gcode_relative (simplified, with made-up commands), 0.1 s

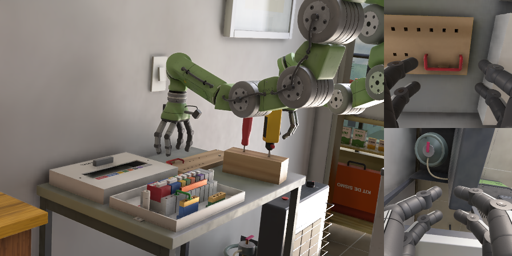R 439 -373 921, 0 0 -100, -98 -18 0, 14, tips 19 -15 146, 18 15 147, -18 15 147, -18 -16 147. L 582 89 908, -1 1 -100, 0 100 1, 78, tips 18 47 147, 18 -47 147, -18 -47 147, -18 47 147. Base. Camera -371 1343 1313, 57 -80 -21, -80 -59 8

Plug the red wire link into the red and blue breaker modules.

T1 G91 G1 X0.0 Y0.0 Z0.0 A0.0 B0.0 C0.0 S14.1
T2 G91 G1 X1.4 Y-2.0 Z-5.9 A0.0 B0.0 C0.0 S78.7
